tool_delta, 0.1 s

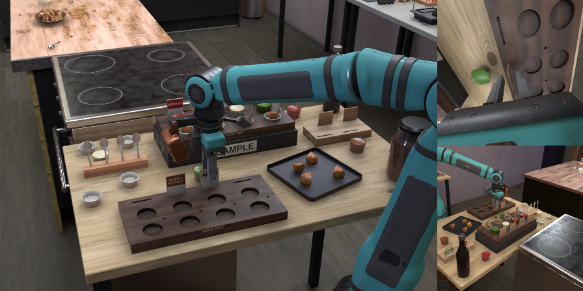R -26 706 1104, 0 100 -3, 32 -3 -95, 26. Camera 1587, 0 50 87, 100 0 0

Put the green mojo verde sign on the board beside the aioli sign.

R500500489
